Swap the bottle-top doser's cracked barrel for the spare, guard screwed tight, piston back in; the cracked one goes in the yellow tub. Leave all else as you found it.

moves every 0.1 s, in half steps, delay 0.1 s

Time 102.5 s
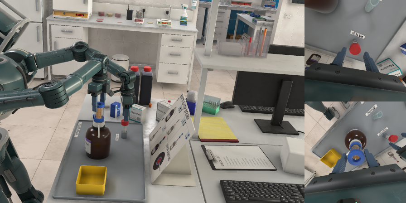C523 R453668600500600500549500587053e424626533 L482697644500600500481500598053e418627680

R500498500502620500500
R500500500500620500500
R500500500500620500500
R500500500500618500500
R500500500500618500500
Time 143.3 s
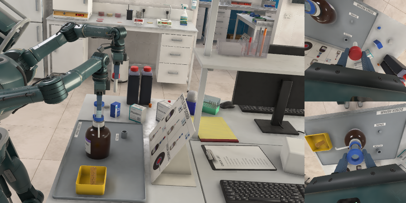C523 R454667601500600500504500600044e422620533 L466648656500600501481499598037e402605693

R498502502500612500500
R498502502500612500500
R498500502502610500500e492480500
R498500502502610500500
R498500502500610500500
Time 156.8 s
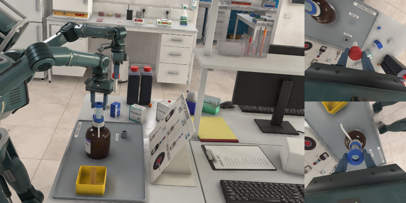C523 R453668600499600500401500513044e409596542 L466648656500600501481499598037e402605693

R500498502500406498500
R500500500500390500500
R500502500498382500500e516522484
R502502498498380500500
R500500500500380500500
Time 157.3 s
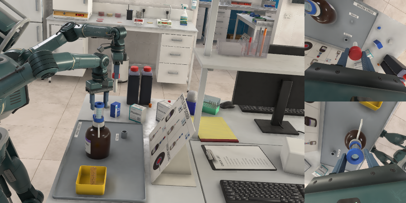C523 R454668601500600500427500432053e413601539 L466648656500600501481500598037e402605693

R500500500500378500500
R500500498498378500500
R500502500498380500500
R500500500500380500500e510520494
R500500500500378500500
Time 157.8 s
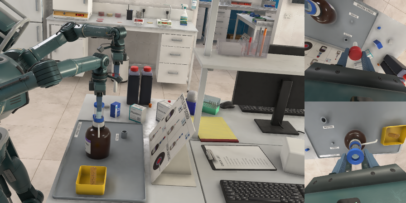C523 R453668601500600500530500405053e417608535 L466648656500600501481500598037e402605693

R500500500500378500500
R498500500498378500500
R500500500498380500500
R500500500498380500500
R500500500500378500500e508516500
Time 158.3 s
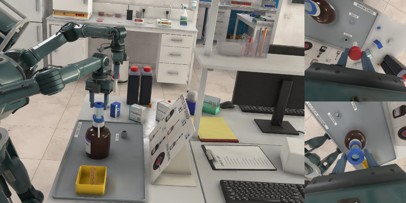C523 R453668601500600500599500486053e420614534 L466648656500600501481500598037e402605693

R500500500500378502500
R500500500498380500500
R500502500498380500500
R500500500498378500500
R500500500500386500500
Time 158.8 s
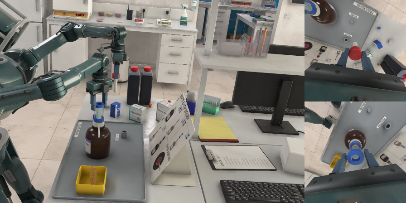C523 R454668601500600499546500589053e422620533 L466648656500600501481500598037e402605693

R500500500500428500500
hold
R500500500500496500500
hold
hold
R500500500500502500486
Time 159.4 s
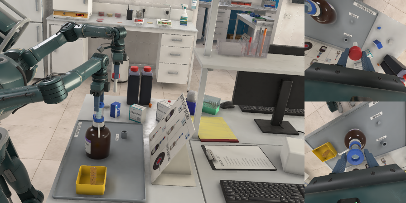C523 R454668601500600500516500599053e423622533 L466648656500600501481500598037e402605693

R500500500500512500500e498490502
R500500500500552500500
R498500500500592500500
R498500500502612500500
R500500500502616500493
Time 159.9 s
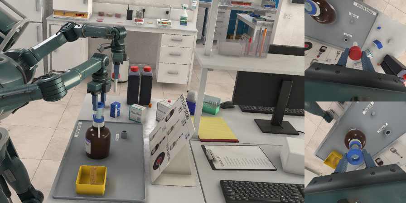C523 R454668601500600499558500581044e422620533 L466648656500600501481500598037e402605693

R500500500502618500504e492480502
R498500500502616500500
R498500500502616500500
R498500500500616498500
R498500500500616498500
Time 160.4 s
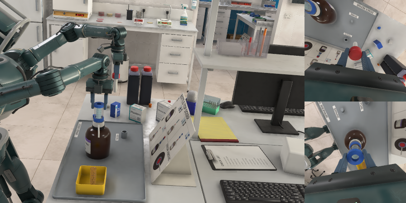C523 R454668601499600500599501487044e420615534 L466648656500600501481500598037e402606693

R500500500500618498500e490476504
R500502500500618498500
R498502500500616498500
R498502500500614498500e486474506
R498502500500616500500
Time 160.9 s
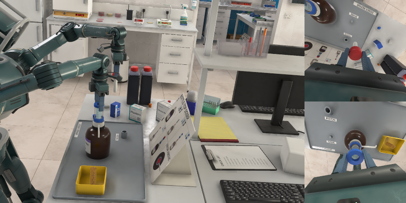C523 R454668601500600500535500406044e418610535 L466648656500600501481500598037e402605693

R498502500502616500500
R498502500502616500500
R498502502502616500500
R498502502502608498500e484474514
R498502502502570498500
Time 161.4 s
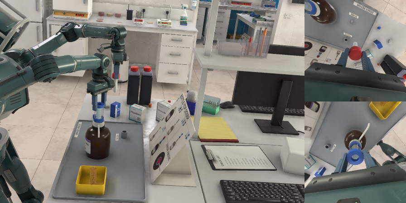C523 R454668601500600500428500431044e414602538 L466648656500600501481499598037e402606693

hold
hold
hold
R500504500500530498500
R500506500502558498500
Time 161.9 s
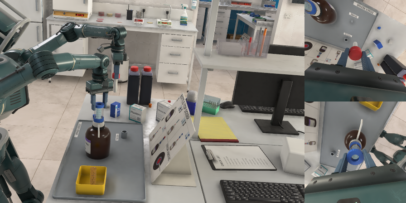C523 R454668601500600500419500441044e413601539 L466648656500600501481499598037e402606693

R500508500502556498500
R502508500500538498500
R502508500500520498500
R500508500500508498500
hold
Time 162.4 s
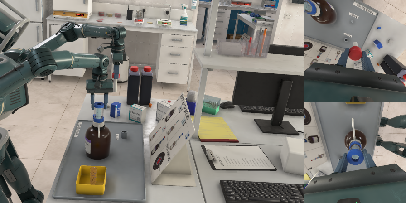C523 R454668601500600500404500473044e412599540 L466648656500600501481500598037e402606693

hold
R500506500500504500513
hold
hold
R500494500 L500496498
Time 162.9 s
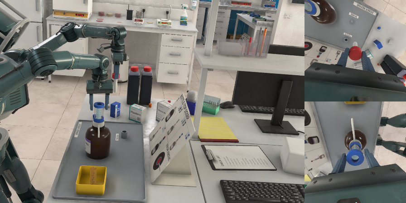C523 R454669601500600500403500474057e412599540 L466648656500600501481500598037e402606693

R500466500 L498478494
R500442496 L496458484
R496438478 L489452454
R491450456 L484458426
R487468432 L480472404500500500500e507476450
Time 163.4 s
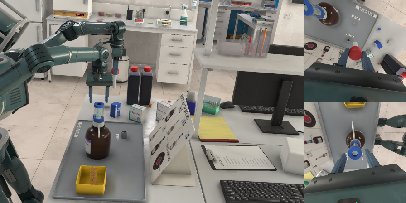C523 R453657596501600500403501475057e408595536 L464639647500600501481499598037e403602687

R484488418 L478486394e509478444
R482496408 L476496391e511484442
R482496404 L476500391e511490440
R482496402 L476502393498500500500e511492436
R482496400 L478502398e509494434
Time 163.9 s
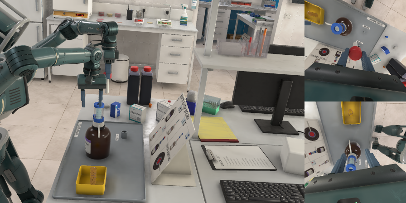C523 R448655572501600501403501475057e400593514 L458637619500600500481500598037e406598670

R482496400 L480502412e507496440
R480494402 L484502428e505498450
R482496408e466532427 L489502450e503500464
R484496416e469536435 L495500468
R487498432 L498500486
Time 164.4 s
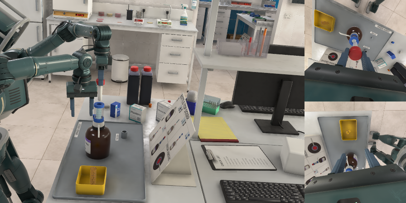C523 R444654548501600501403501474057e391598497 L454638602500600500481500598037e407597659

R489496448
R493498466
R496500480
R498500490
hold
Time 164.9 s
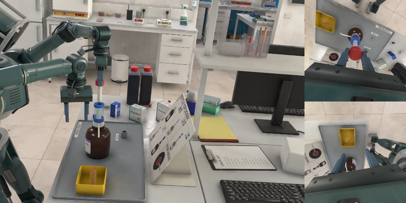C523 R442653538500600501403501474057e385603488 L454638601500600500481500598037e407597658

hold
hold
L498508500
L498516500
L498520500
L498522500
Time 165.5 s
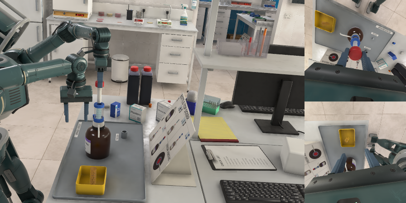C523 R442653538500600500403500474057e385603488 L454640601500600500481500598037e407598658

L500524500
L500528500
L500538500
L500546500
L500550502
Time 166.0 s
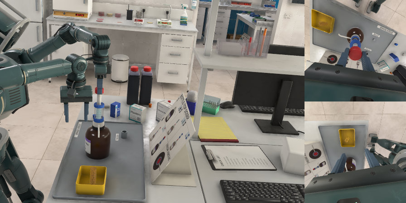C523 R442653538500600500403500474057e385603488 L454648601500600500481500598037e409600660

L500550500e506510508
L500540500
L498530500
L500520500
L500514500
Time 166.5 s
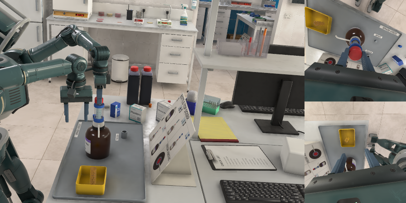C523 R442653538500600500403500474057e385603488 L454660601500600500481500598037e411603663

hold
hold
L500500500500500500533
hold
hold
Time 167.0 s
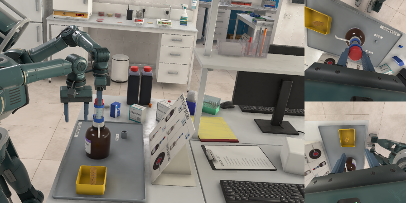C523 R442653538500600500403500474057e385603488 L454660601500600500481500598042e411603663

L500494500
L500474500
L498452502
L486446510
L474450521
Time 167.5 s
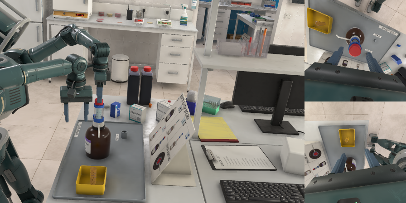C523 R442653538500600500403500474057e385603488 L453654601500600500481500598070e410602662

L461464535
L451476543e469474553
L439480551e463474565
L431480557e458478571
R500500500 L433482555e459486567
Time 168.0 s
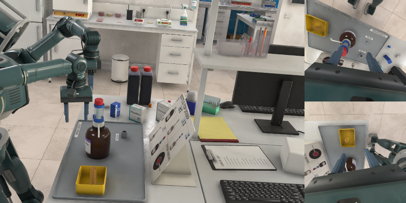C523 R442653538500600500403500474057e385603488 L440645612501600500481501598070e403595674

L441484549e463492557
L457488535e473494541
L472492521e481496526
L486498512
hold
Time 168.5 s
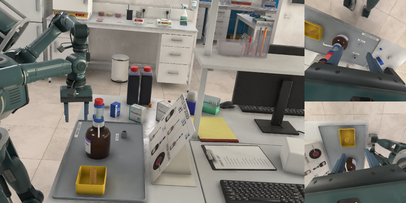C523 R442653538500600500403500474057e385603488 L428642622501600500481501598070e394593688

hold
hold
hold
hold
hold
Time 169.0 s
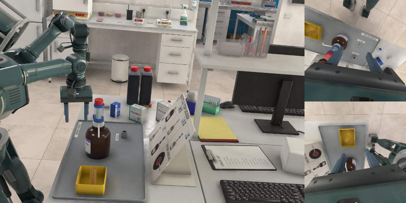C523 R442653538500600500403500474057e385603488 L428642622500600500481500598070e394593689

hold
hold
hold
